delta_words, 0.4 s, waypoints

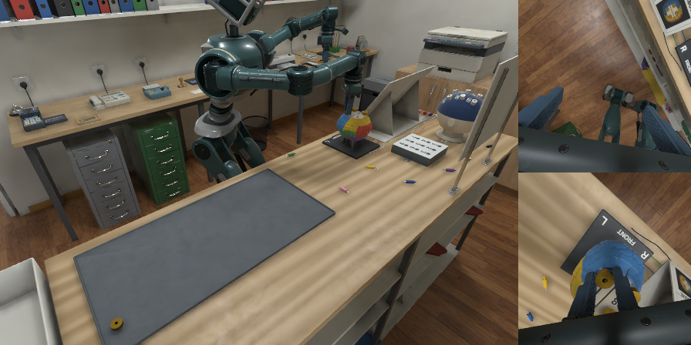R 364 476 1170, 0 100 0, 0 0 100, 24. L 320 358 1522, 0 100 0, -13 0 -99, 110. Base. Camera 642, -1 56 83, 100 2 0

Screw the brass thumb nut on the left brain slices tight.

R left 1 tipaway 1 cw 55 close 10 L right 0 B500500500
